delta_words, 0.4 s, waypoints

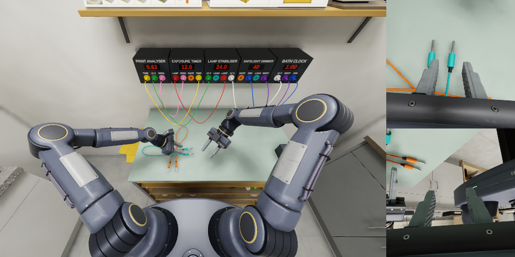R 72 583 328, -58 67 -47, 64 0 -77, 43. L -74 668 398, 67 73 8, 12 0 -99, 33. Base. Head 0 50. Camera 739, 0 77 64, 100 0 0

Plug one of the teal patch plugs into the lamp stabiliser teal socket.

R right 2 down 12 near 7 tipnear 2 cw 2 tipleft 2 L right 8 down 16 near 2 cw 4 B500500500
